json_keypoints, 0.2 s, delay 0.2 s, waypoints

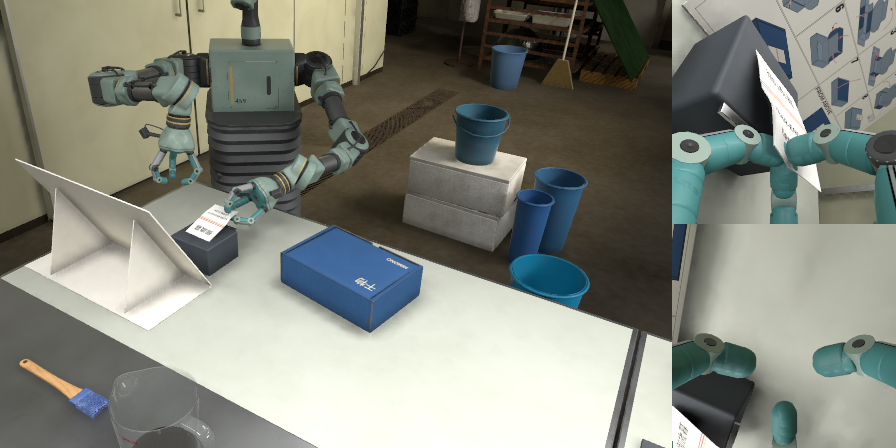R 573 -230 130, 13 -16 -98, -62 76 -20, 41, tips 0 -28 132, 25 14 133, -25 14 133. L 702 -96 97, 47 -85 -25, 20 -17 96, 0, tips 0 10 132, 6 -3 133, -7 -4 133. Base. Camera 2003 -58 803, -86 16 -49, 16 99 4
{"right": {"points": [557.8, -211.3, 247.9, 592.4, -253.4, 136.7, 554.2, -207.1, 124.2], "thumb": [0.0, -28.4, 132.2], "index": [25.1, 14.4, 132.6], "middle": [-24.7, 14.5, 132.8]}, "left": {"points": [645.0, 5.5, 126.9, 703.6, -97.9, 107.2, 699.5, -94.5, 87.6], "thumb": [0.0, 9.8, 132.0], "index": [6.0, -2.7, 132.5], "middle": [-6.9, -4.1, 132.5]}, "base": [0.0, 0.0, 0.000]}

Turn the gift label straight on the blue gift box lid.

{"right": {"points": [558.2, -211.5, 247.7, 592.8, -253.5, 136.5, 554.6, -207.2, 124.0], "thumb": [0.0, -28.5, 132.3], "index": [24.7, 14.7, 132.7], "middle": [-24.9, 14.7, 132.9]}, "left": {"points": [646.9, 5.5, 183.1, 702.6, -95.5, 148.5, 696.6, -90.5, 130.1], "thumb": [0.0, 4.0, 128.0], "index": [-3.0, 1.6, 124.9], "middle": [2.1, 1.3, 125.0]}, "base": [-0.1, -0.2, 0.000]}
